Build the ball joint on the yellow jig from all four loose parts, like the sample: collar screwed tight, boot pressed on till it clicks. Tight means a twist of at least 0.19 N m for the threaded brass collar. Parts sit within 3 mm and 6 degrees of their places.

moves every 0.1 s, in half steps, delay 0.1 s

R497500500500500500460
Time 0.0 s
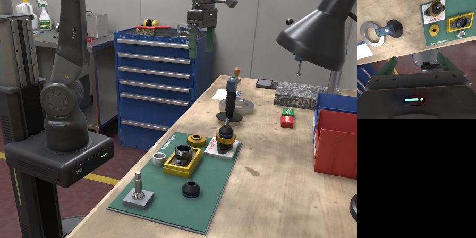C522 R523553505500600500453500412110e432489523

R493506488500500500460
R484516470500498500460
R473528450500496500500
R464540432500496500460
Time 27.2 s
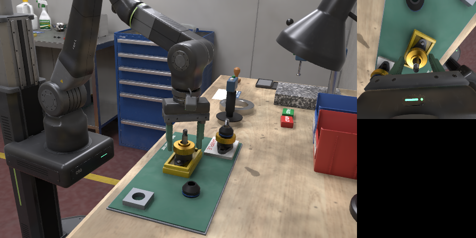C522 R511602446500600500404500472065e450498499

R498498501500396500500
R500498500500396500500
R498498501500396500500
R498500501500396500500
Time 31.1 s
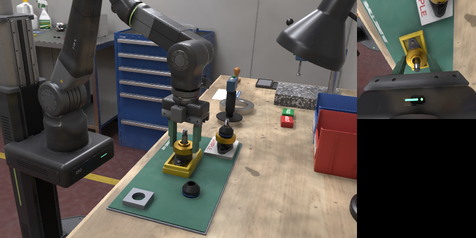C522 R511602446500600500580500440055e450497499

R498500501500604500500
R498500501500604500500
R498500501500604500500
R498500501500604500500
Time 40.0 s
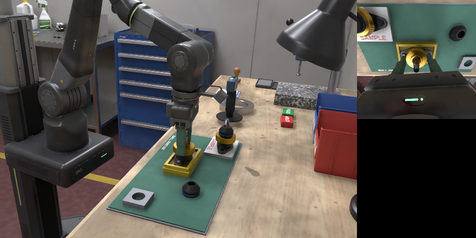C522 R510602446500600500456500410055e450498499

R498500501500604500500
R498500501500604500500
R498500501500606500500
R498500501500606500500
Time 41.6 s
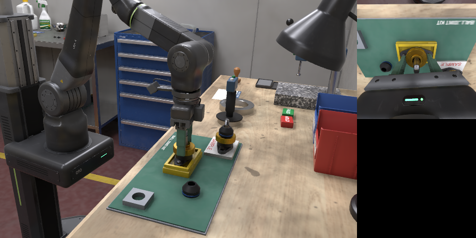C522 R511603446500600500531500595055e451498499

hold
R498498501500500500500
hold
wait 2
R497498502500456500500
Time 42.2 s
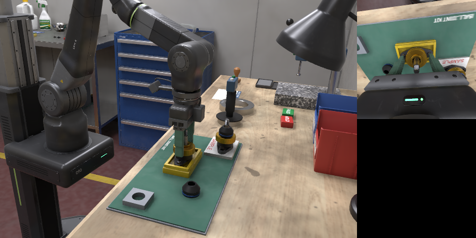C522 R511603446500600500535500594065e451498499

R497498502500412500500
R498498501502396499500
R498498501502396499500
R498500501500396500500
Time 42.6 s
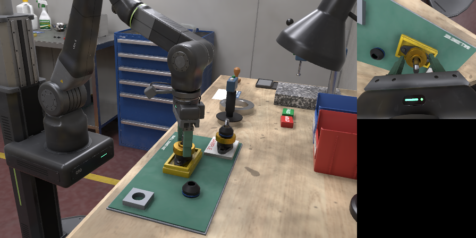C522 R511602446500600500474500596065e451498499

R498500501499396498500
R498498501500396500500
R498498501500396500500
R498498501500396500500
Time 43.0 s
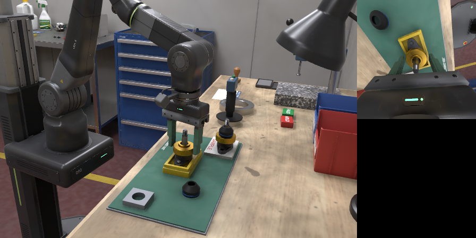C522 R511603446500600500408500540065e451498499

R498498501500396500500
R498498501502396499500
R498500501502396499500
R497500500500396500500
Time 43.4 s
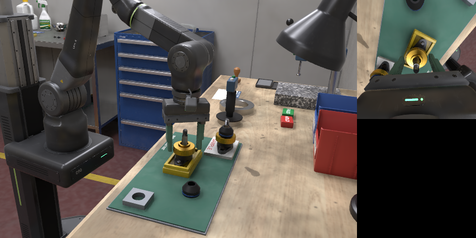C522 R511603446500600501404500473065e451498499

R498498501499394498500
R498498501499394498500
R497498502500396500500
R498498501500396500500
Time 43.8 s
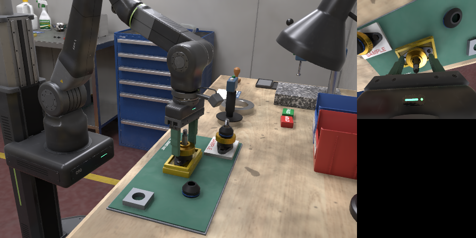C522 R510603446500600500453500412065e450498499

R498498501500396500500
R498498501500396500500
R498500501500396500500
R498500501499396498500
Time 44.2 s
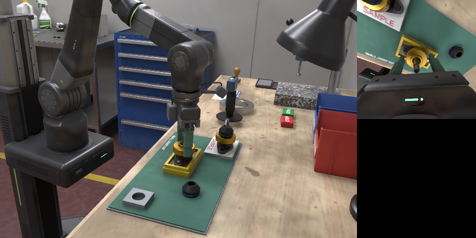C522 R511603446500600500529500404065e451498499

R498498501499396498500
R498498501500396500500
R498498501500396500500
R498498501500396500500
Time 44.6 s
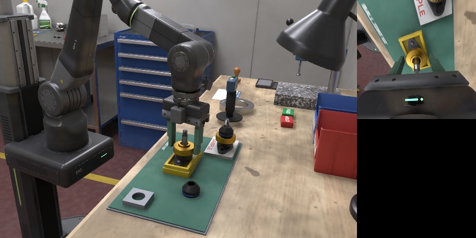C522 R511603446500600500593500463065e451498499

R497498502500396500500
R498498501500396500500
R498498501500396497500
R498500501500396497500
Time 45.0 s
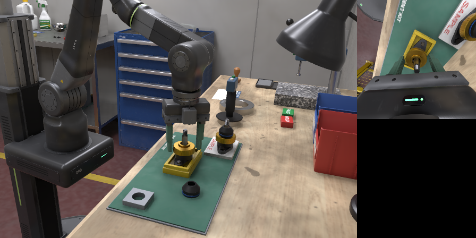C522 R511602446500600500595500531065e451498499

R498500501500402500500
R498498501500438500500
R498498501
hold
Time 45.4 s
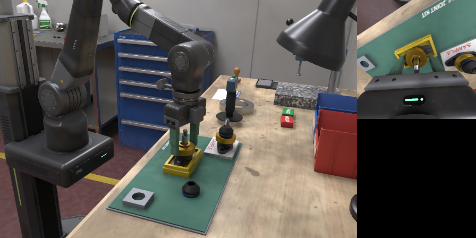C522 R511603446500600500564500577065e451498499

R498498501500500500460
R498498501500500500460
R498498501500500500460
R498500501500500500460
R498500501500500500490
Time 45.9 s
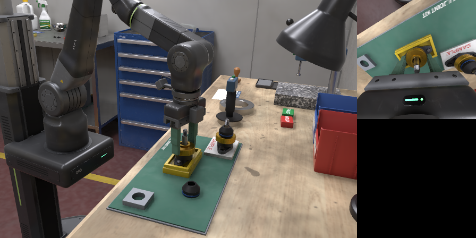C522 R510602446500600501563500577055e451498499

R498500501500500500490
R498500501500500500490
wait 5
R498500501500544500500
R498500501500588500500
R498500501498604501500
R498500501498604501500
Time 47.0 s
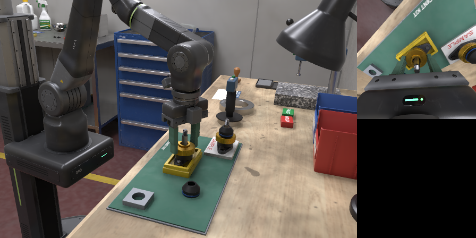C522 R510603446500600501585499553055e450498499

R498500501500604500500
R498500501500604500500
R498500501501606502500
R498500501501606502500
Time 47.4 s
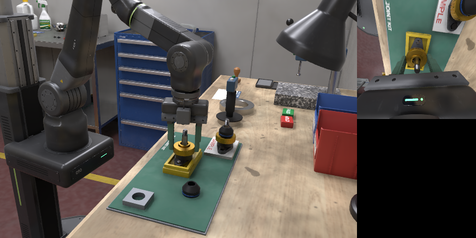C522 R511603446501600500597499477055e450498499

R498500501501604502500
R498500501501604502500
R498500501501604502500
R498500501501604502500
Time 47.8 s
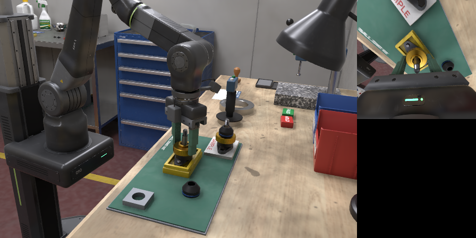C522 R511603446500600500551500414055e450498499

R498500501500604500500
R498500501500604500500
R498500501502606499500
R498500501502606499500
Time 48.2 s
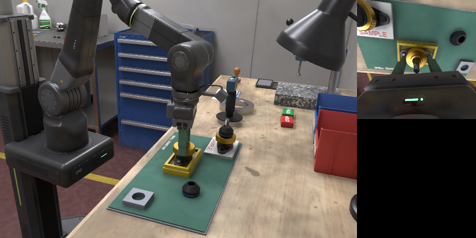C522 R511603446500600499466499406055e451498499

R498500501502604499500
R498500501502604499500
R498500501502604499500
R498500501500604500500
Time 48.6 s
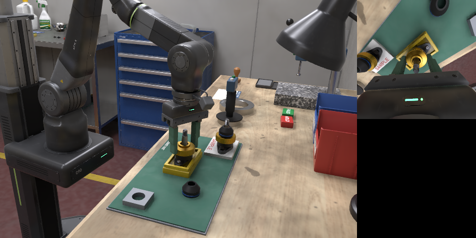C522 R510603446500600500409500459055e451498499

R498500501500604500500
R498500501500604500500
R498500501500604500500
R498500501500606500500
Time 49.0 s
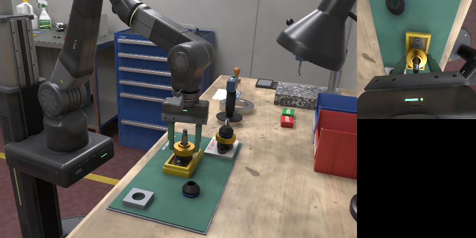C522 R510603446500600500407500536055e451498499

R498500501500606500500
R498500501500604500500
R498500501500604500500
R498500501500604500500
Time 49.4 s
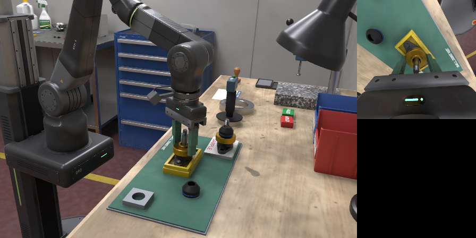C522 R510603446500600500451500587055e451498499

R498500501500604500500
R498500501500598500514
R498500501500560500510
R498500501500520500500
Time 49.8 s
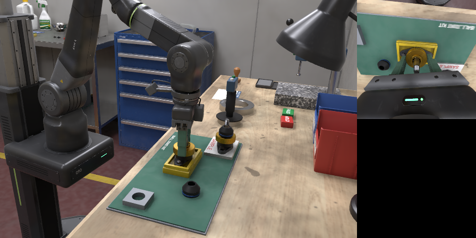C522 R510603446500600500526500596055e450498499

hold
R498498501500500500500
hold
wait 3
R498498501500458500500
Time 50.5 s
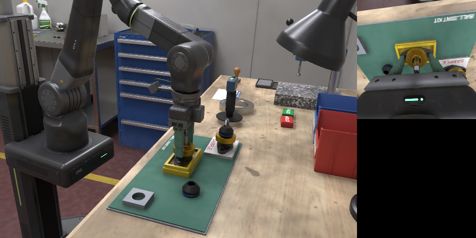C522 R511603446500600500535500594065e451498499

R498498501500416500500
R498498501500400500500
R498498501500400500500
R498498501500400500500
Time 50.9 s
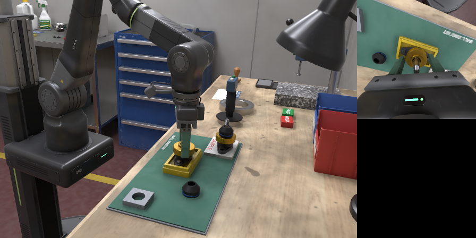C522 R511603446500600500485500599065e451498499

R498500501500400500500
R497500502500398500500
R497498502502398499500
R498498501502400499500
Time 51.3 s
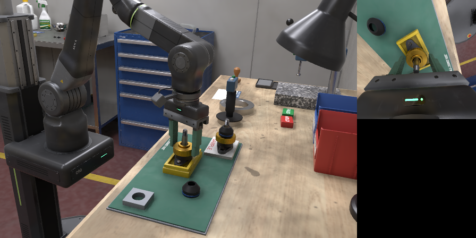C522 R511603446500600500421500561065e451498499

R500498500499400498500
R498498501499400498500
R497498502500400500500
R498500501500400500500
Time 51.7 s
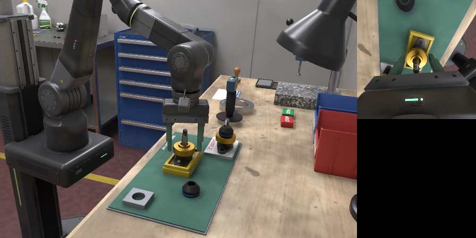C522 R511603446500600500401500489065e450498499

R500500500500400500500
R498498501500400500500
R498498501500400500500
R498498501500400500500
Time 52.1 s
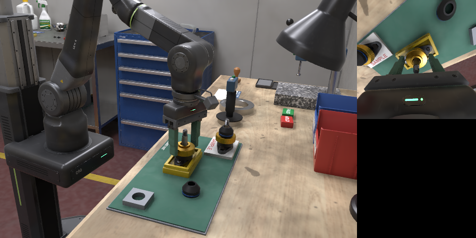C522 R511603446500600500435500424065e451498499

R498498501500400500500
R497498502500398500500
R497498502499406498500
R498498501499442498500
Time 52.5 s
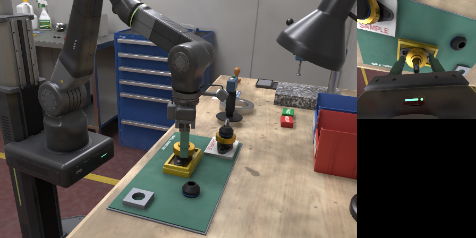C522 R511603446500600500506500400065e451498499

R498498501500480500500
hold
R498500501500500500460
R498500501500500500460
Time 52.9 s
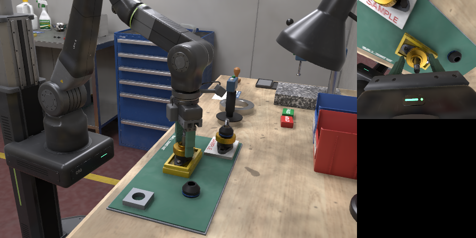C522 R511603446500600500532500405065e451498499

R498498501500500500460
hold
R498498501500502500460
R498498501500502500490
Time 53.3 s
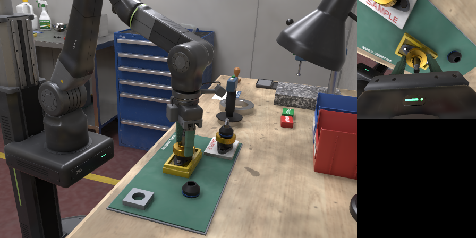C522 R511603446500600500532500405055e451498499

R498498501500500500490
R498498501500500500490
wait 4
R498500501500542500500
R498500501500584500500
R498500501500598500500
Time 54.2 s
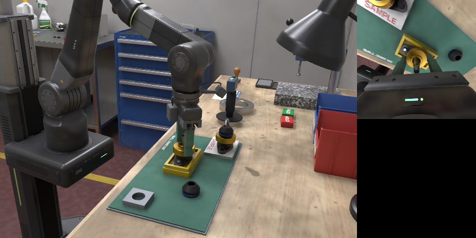C522 R511603446500600500519500402055e451498499

R498500501500598500500
R498500501500598500500
R498500501500598500500
R498500501500598500500
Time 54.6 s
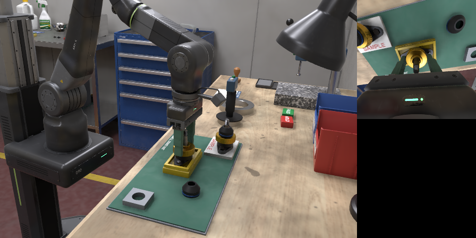C522 R511603446500600500448500415055e451498499

R498500501500600500500
R498500501500600500500
R498500501500598500500
R498500501501598502500
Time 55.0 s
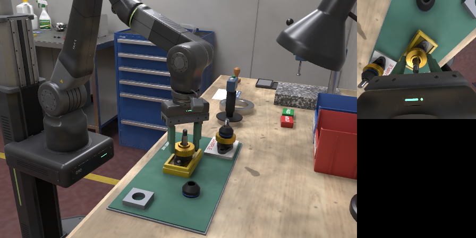C522 R510603446501600500404501474055e451498499

R500500503501600502500
R500500503500600500500
R500500503500598500500
R500500503501598502500
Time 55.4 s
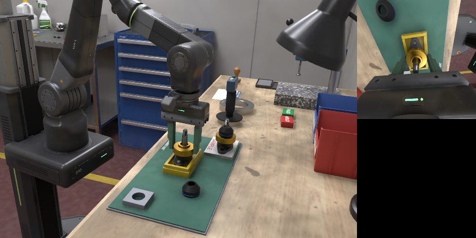C522 R510603446501600500412500547055e451498499

R500500503501600502500
R500500503500600500500
R500500503500592500500
R500500503501558502500
